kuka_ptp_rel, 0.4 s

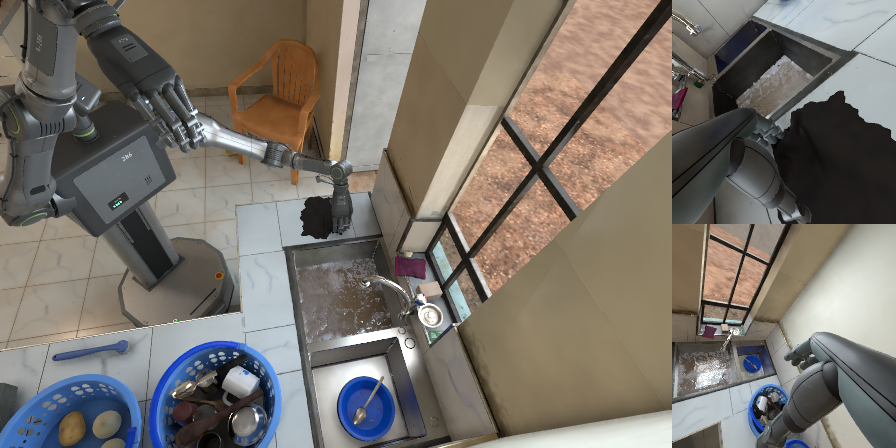R joints 145 15 10 16 -115 19, 592 -19 1659, 0 0 -100, 100 0 0, 114, tips 18 -13 147, 25 124 148, 5 125 149, -15 125 145, -33 123 122. L joints 35 43 67 59 -91 -52, 678 530 831, -14 18 -97, -64 74 22, 110, tips 18 8 148, 25 -120 149, 5 -120 149, -15 -121 145, -33 -118 125. Torso joints 710. Camera 1111 -315 2103, -26 52 -81, 83 55 8

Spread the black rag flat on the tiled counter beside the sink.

R: PTP_REL {A1 -0.11, A2 -0.08, A3 0.00, A4 0.00, A5 0.14, A6 0.03}
L: PTP_REL {A1 0.00, A2 -0.26, A3 -0.64, A4 -0.22, A5 0.37, A6 -0.46}
L: GRIP(110.5)
